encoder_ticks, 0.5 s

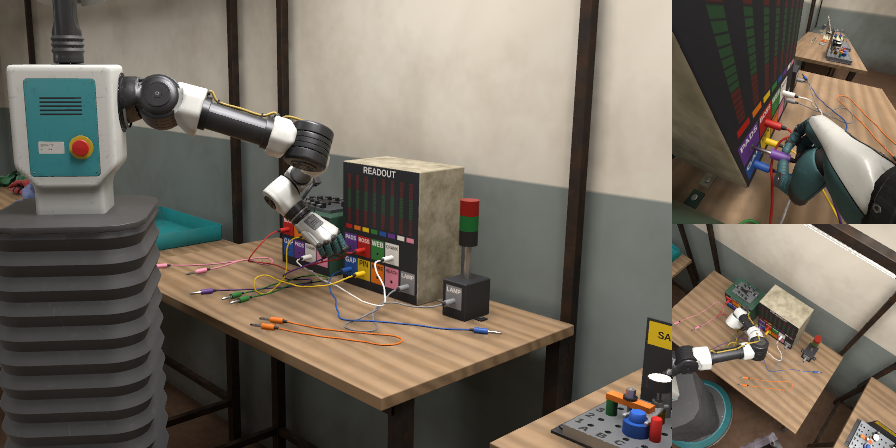R joints -23 74 98 -148 96 -11, 238 -593 938, 28 -41 -87, -82 -57 0, 2, tips 17 34 106, 18 56 108, 6 46 63, -10 43 56, -22 42 51. Torso joints 457. Base. Camera -1679 -402 1435, 97 -9 -21, -10 -100 0
1786,2889,3166,367,3138,1927,2,17,34,106,18,56,108,6,46,63,-10,43,56,-22,42,51,457,0,0,2048

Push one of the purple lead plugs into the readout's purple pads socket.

1772,2899,3178,375,3137,1943,0,20,51,96,22,41,98,6,46,63,-10,43,56,-21,42,51,457,0,0,2048
